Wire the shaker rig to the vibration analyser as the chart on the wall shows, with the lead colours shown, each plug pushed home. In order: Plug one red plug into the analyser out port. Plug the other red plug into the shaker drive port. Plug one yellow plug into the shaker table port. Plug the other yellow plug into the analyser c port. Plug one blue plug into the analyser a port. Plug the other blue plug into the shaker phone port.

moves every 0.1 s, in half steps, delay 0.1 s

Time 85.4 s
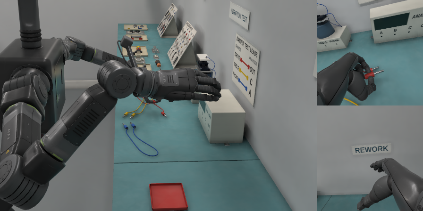C522 R522588483543561566589461478096t515488623i521606624m504606625r487607622l472604602e427624435 L501693723515591462407500463001t518466606i518443608m506456563r490459556l478459551e406618704

hold
L502498493500496500500
L509498481500492500500
L515500469498484501500
L520500456498478504500
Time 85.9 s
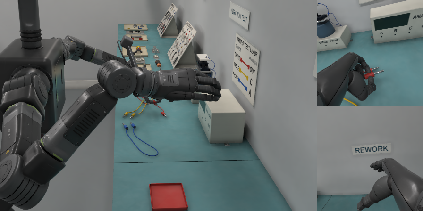C522 R522588483543561566589461478096t515488623i521606624m504606625r487607622l472604602e427624435 L501692721516591462408500461002t518466606i518443608m506455563r490457556l478458551e405618704

L525500447497474502500
L528500443497472502500
L526500444497472502500
L528498443497472502500
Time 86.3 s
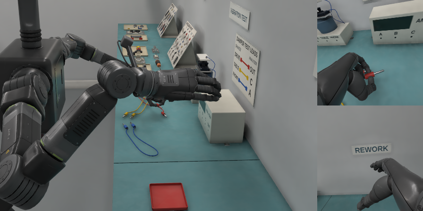C522 R522588483543561566589461478096t515488623i521606624m504606625r487607622l472604602e427624435 L506693712520591463416497446002t518466606i518443608m506455563r490457556l478458551e406615705

L532500435497468502500
L537500428497462502500
L539500422497458502500
L539498422497458502500
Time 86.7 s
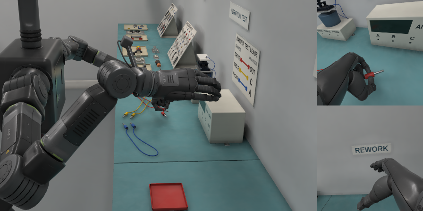C522 R522588483543561566589461478096t515488623i521606624m504606625r487607622l472604602e427624435 L512693699526590466429494429002t518466606i518443608m506455563r490457556l478458551e409619704

L539500422495458504500
L539500422495458504500
L538500420496460505500
L540500419496460505500
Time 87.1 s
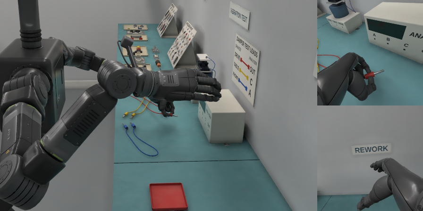C522 R522588483543561566589461478096t515488623i521606624m504606625r487607622l472604602e427624435 L520693683533590472453490412002t518465606i518443608m506455563r490457556l478458551e419630699

L540502419496460505500
L539502422495460504500
L545506430497460502500
L555514440498460504500
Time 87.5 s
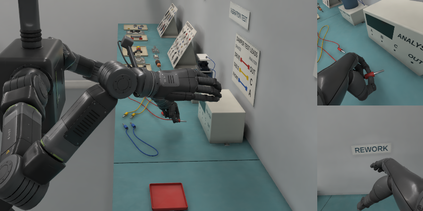C522 R522588483543561566589461478096t515488623i521606624m504606625r487607622l472604602e427624435 L528694668537590479479486403002t518465606i518443608m506455563r490457556l478458551e434642688

L567522459496464505500e587522416
L569526476495468504500e580508419
L557524493498476501500
L542518499500484500500
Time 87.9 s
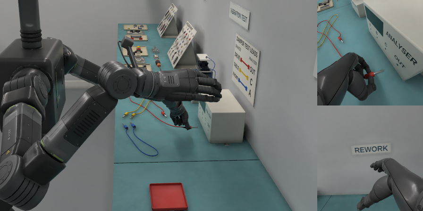C522 R523589482543561566589461478096t515488623i521606624m504606625r487607622l472604602e427624435 L541698659539591486504483401002t518465606i518443608m506455563r490457556l478458551e451647672

L520510503500492500500
L507502502
hold
hold
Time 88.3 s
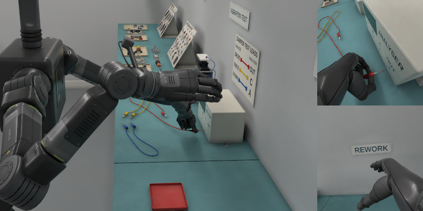C522 R523589482543561566589461478096t515488623i521606624m504606625r487607622l472604602e427624435 L547700659540591489512483402002t518465606i518443608m506455563r490457556l478458551e456647665

hold
hold
hold
L496500505
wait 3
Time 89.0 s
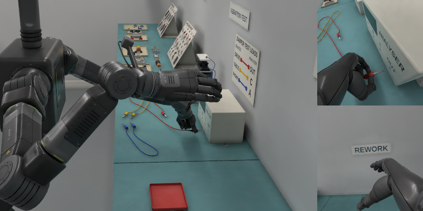C522 R523589482543561566589461478096t515488623i521606624m504606625r487607622l472604602e427624435 L547701659540591489512483402002t518465606i518443608m506455563r490457556l478458551e456647665

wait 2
L507498502
L515496504
L521496502498500501500
L521496502
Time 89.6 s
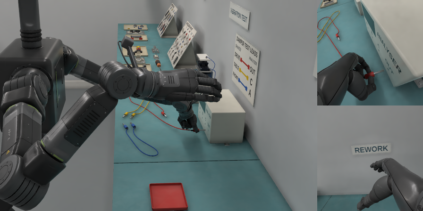C522 R523589483543561566589461478096t515488623i521606624m504606625r487607622l472604602e427624435 L549700659540591489512483402002t518465606i518443608m506455563r490457556l478458551e457647664

L518498501
L515498504
L508498501
hold
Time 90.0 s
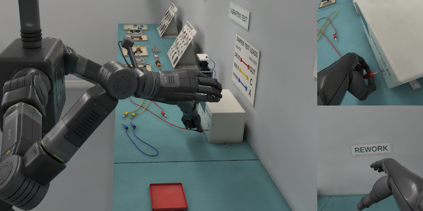C522 R523589482543561566589461478096t515488623i521606624m504606625r487607622l472604602e427624435 L552700659539591489512483402002t518465606i518443608m506455563r490457556l478458551e460645661

hold
L500496500
L503498498
L508496497
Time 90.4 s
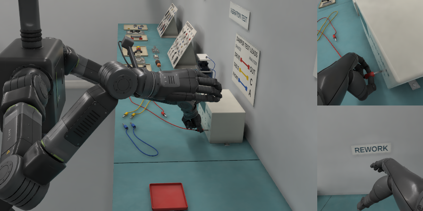C522 R523589483543561566589461478096t515488623i521606624m504606625r487607622l472604602e427624435 L553700659539591489512483402001t518465606i518443608m506455563r490457556l478458551e461645661

L509496499
L512496499
L516496498502500499500
L519494499
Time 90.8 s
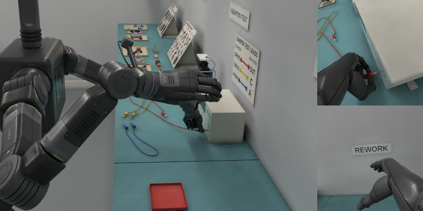C522 R522588483543561566589461478096t515488623i521606624m504606625r487607622l472604602e427624435 L554700659539591489513483402001t518465606i518443608m506455563r490457556l478458551e462645659

L518494497
L516496498
L516494498
L516494498
